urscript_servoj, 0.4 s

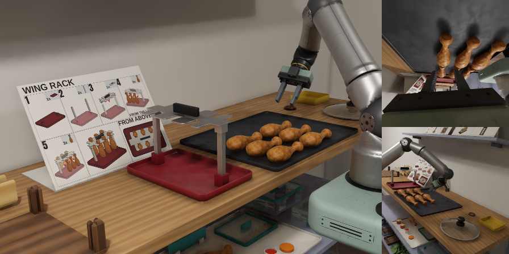R joints 23 42 -27 84 42 96 18, 483 -234 120, -3 67 -74, -98 -16 -11, 43. Torso joints 489. Camera -421 1143 514, 68 -68 -29, -71 -70 -3
servoj([0.4040, 0.7300, -0.4684, 1.4666, 0.7356, 1.6771, 0.3216])
rq_move(156)
set_torso([0.489])

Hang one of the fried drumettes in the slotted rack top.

servoj([0.5302, 0.8949, -0.4564, 1.2735, 0.8046, 1.8197, 0.4480])
